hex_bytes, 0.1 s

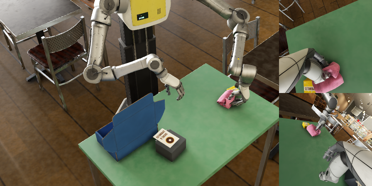R 87 1417 1473, 0 100 0, 90 0 -44, 45, tips 14 20 134, 25 81 135, 7 81 135, -11 82 132. L 410 1495 1482, -60 71 38, -60 -71 37, 7, tips 17 -42 134, 26 -63 135, 7 -66 134, -11 -62 131. Base. Camera 1536, -5 69 73, 100 8 0

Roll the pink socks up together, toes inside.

8008008008008008006317FA7D680080082C80080082C80080082C8007FC819800800800800B777FA8408087FE7DB8058017E98087F97D4807800800800
